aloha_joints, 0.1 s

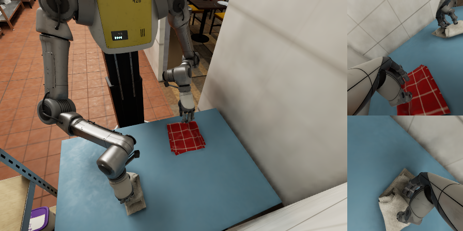R joints 26 25 -34 88 29 -87 40, 590 -218 890, -46 2 -89, 89 -4 -46, 50, tips 13 17 134, 25 84 135, 7 83 135, -11 84 131. L joints -2 30 -45 133 -7 -82 45, 418 160 972, 0 0 -100, -99 14 0, 28, tips 15 -28 134, 25 -73 136, 7 -73 135, -11 -73 132. Torso joints 930. Base. Camera 872 -219 1642, -54 38 -75, 48 87 10
[-0.043, 0.522, -0.788, 2.324, -0.120, -1.432, 0.787, 0.27, 0.015, -0.028, 0.134, 0.025, -0.073, 0.136, 0.007, -0.073, 0.135, -0.011, -0.073, 0.132, 0.451, 0.436, -0.599, 1.537, 0.501, -1.523, 0.700, 0.48, 0.013, 0.017, 0.134, 0.025, 0.084, 0.135, 0.007, 0.083, 0.135, -0.011, 0.084, 0.131, 0.930, 0.000, 0.000, 0.000]

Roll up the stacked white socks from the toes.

[-0.043, 0.522, -0.789, 2.325, -0.121, -1.433, 0.787, 0.28, 0.015, -0.028, 0.134, 0.025, -0.073, 0.136, 0.007, -0.073, 0.135, -0.011, -0.073, 0.132, 0.392, 0.460, -0.600, 1.668, 0.392, -1.477, 0.745, 0.48, 0.013, 0.018, 0.134, 0.025, 0.084, 0.135, 0.007, 0.083, 0.136, -0.011, 0.085, 0.132, 0.930, 0.000, 0.000, 0.000]
